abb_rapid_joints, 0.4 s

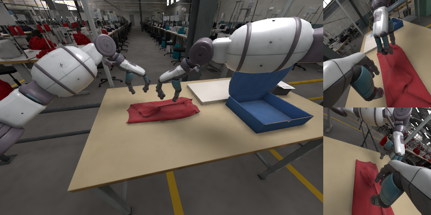R joints -29 125 66 114 100 -45 1, 710 -143 118, 2 -1 -100, 58 81 0, 46, tips 21 25 153, 30 91 154, 5 91 155. L joints 111 30 -60 87 92 -78 -26, 810 2 120, 0 -1 -100, -20 98 -1, 46, tips 21 -25 153, 30 -91 154, 5 -91 154. Torso joints 291. Base. Camera 259 -16 431, 76 -15 -63, -20 -98 0
T_ROB_R: MoveAbsJ [-29.2,124.7,66.5,113.8,100.2,-45.0,0.9], vmax, fine, tool0;
T_ROB_R: g_MoveTo 45.7;
T_ROB_R: Set_thumb [21.3,24.7,153.4];
T_ROB_R: Set_index [29.9,90.9,154.4];
T_ROB_R: Set_middle [5.4,90.8,154.7];
T_ROB_L: MoveAbsJ [111.4,29.5,-60.1,86.6,91.9,-77.9,-26.0], vmax, fine, tool0;
T_ROB_L: g_MoveTo 46.0;
T_ROB_L: Set_thumb [20.8,-24.7,152.9];
T_ROB_L: Set_index [30.0,-91.2,154.5];
T_ROB_L: Set_middle [5.5,-91.1,154.1];
Set_torso [291.0];
Set_base [0.0,0.0,0.0];

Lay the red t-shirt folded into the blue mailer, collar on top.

T_ROB_R: MoveAbsJ [-31.9,131.3,69.7,111.2,108.5,-44.9,-11.0], vmax, fine, tool0;
T_ROB_R: g_MoveTo 46.0;
T_ROB_R: Set_thumb [21.4,24.4,153.4];
T_ROB_R: Set_index [29.9,90.8,154.3];
T_ROB_R: Set_middle [5.4,90.9,154.6];
T_ROB_L: MoveAbsJ [110.2,32.5,-59.0,87.8,92.6,-78.3,-27.4], vmax, fine, tool0;
T_ROB_L: Set_thumb [21.0,-24.9,153.0];
T_ROB_L: Set_index [30.0,-90.8,154.4];
T_ROB_L: Set_middle [5.5,-90.9,154.1];
Set_base [-0.1,0.0,0.0];
